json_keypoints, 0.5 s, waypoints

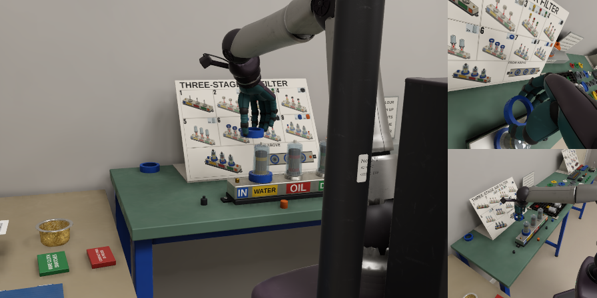R 590 -61 167, -1 0 -100, 62 -79 -1, 51, tips 15 15 124, 21 80 125, 4 82 125, -12 75 121, -27 76 109. Base. Camera -508 519 409, 88 -41 -23, -41 -91 2
{"arm": {"points": [591.1, -61.2, 287.4, 568.4, -32.8, 167.7, 612.1, -88.5, 167.2], "thumb": [15.0, 15.0, 124.2], "index": [21.2, 80.2, 125.4], "middle": [4.0, 81.5, 125.5], "ring": [-12.2, 74.9, 121.2], "little": [-27.4, 76.1, 109.1]}, "base": [0.0, 0.0, 0.000]}

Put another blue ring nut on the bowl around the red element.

{"arm": {"points": [526.5, -146.2, 301.6, 501.4, -134.0, 181.5, 552.1, -158.4, 181.7], "thumb": [16.2, 35.3, 120.5], "index": [20.4, 66.3, 123.4], "middle": [4.7, 73.7, 124.3], "ring": [-12.2, 74.6, 121.2], "little": [-27.3, 76.0, 109.1]}, "base": [0.1, -0.1, 0.000]}
